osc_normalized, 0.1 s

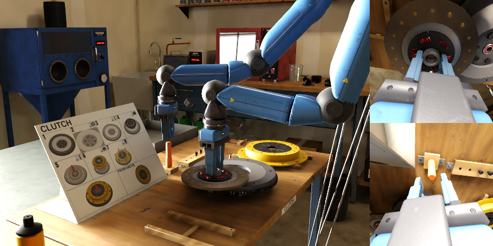R 634 -205 962, 0 0 -100, -21 -98 0, 40. L 468 91 944, 0 0 -100, -49 -87 0, 37. Base. Camera 488 1207 1343, 6 -97 -23, -100 -6 -1

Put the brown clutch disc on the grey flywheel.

[0.000, 0.000, 0.000, 0.000, 0.000, 0.000, 0.16, -0.054, -0.132, 0.002, 0.000, 0.000, 0.000, 0.99, 0.000, 0.000, 0.000]
